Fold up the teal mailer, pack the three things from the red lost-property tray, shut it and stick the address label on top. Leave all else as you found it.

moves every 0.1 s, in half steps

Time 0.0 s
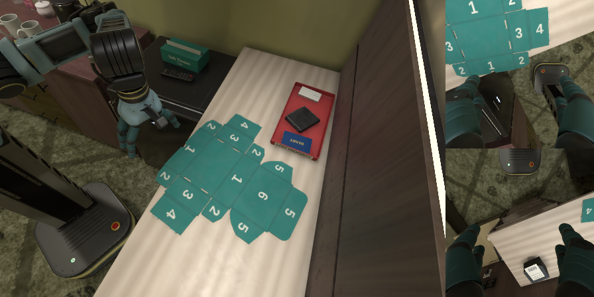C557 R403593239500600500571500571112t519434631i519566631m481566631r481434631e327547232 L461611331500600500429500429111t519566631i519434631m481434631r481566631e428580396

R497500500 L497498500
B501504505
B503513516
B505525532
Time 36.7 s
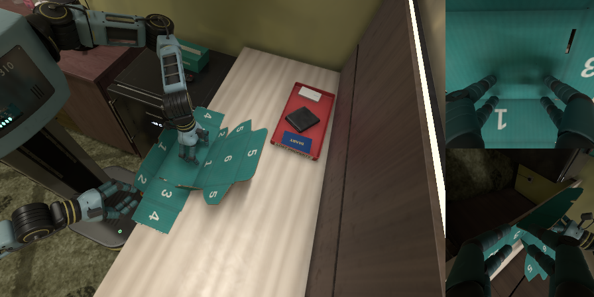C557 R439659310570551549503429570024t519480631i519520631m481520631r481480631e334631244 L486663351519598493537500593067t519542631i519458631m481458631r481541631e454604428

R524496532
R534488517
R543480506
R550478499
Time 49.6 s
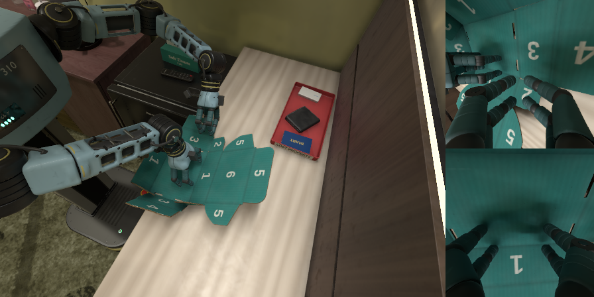C557 R481663333521598501528493596081t519445629i519542631m481543631r481457631e414584286 L496652367493580441530558576008t519512631i519487630m481488630r481511630e442602450

R498508499501500498500t500504501 L554498558489482526500t500500501i500500501m500499501r500501501
R500510500500500497500t500506501 L553504557487482528500t500505502
R500510503498500499500t500508501 L549510552488480531500r500507503
R502510504t500510502 L542516547487478532500
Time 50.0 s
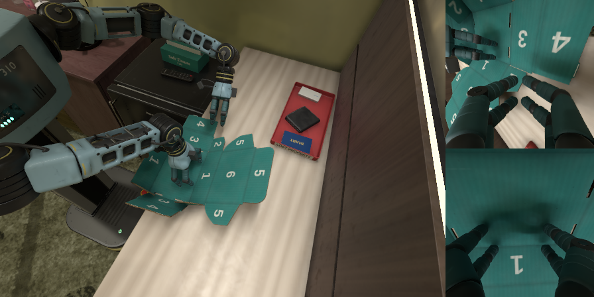C557 R481663333520598498528496596079t519447630i519542631m481542631r481458631e414584288 L505652377486574434511567573006t519512631i519489631m481489631r481511631e444604447

R501510506500502500500t500512502 L537520538486476534500
R503512507500502497500t500515502 L528524530487476532500
R501512508500502497500t500516502 L522526521487476532500
R503514507501500498500t500516501 L518528516487476532500
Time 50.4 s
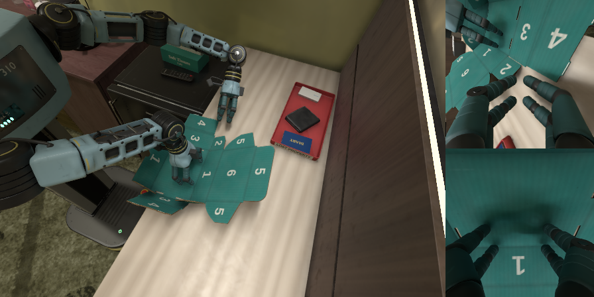C557 R482664333520598495529499596075t518450631i519542631m481542631r481458631e415585291 L510655383482564426486573567008t519513631i519488631m481488631r481513631e447607441

R500516507501500498500t500509501i500497500m500497500r500502500 L516526509487478532500
R501518506501500498500t500513501i500484499m500484499r500515499 L514522505487480528500
R501518506t500519499i500472496m500472495r500528495 L510518503492484521500
R500520503501502498500i500472496e500520503 L506512502495488514500
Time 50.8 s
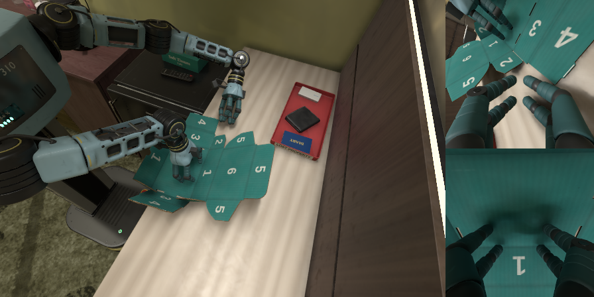C557 R482664335519598494529500596066t518455631i519537630m481530630r481470631e415585293 L513659385481555419465574558008t519513631i519488631m481488631r481513631e449610434

Rt501518499i500483499m500491499r500509498 L503506500497494508500
Rt501510500i500500501m500507502r500494502
R501518506502500497500t501506501i500510503m500514503r500487503
Rt501504501i500513503m500514502r500487502
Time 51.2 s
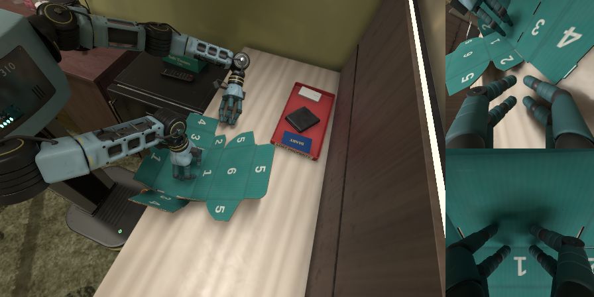C557 R482664334518598493529502596044t518460630i519520628m481525630r481476630e415587293 L513660385481553417461573556008t519513631i519488631m481488631r481513631e450611432

Rt500502501i500515503m500511501r500489501
Rt500502501i500517503m500508501r500492501
Rt500501501i500518503m500506501r500493501
Ri500518503m500505500r500495500 L497494493
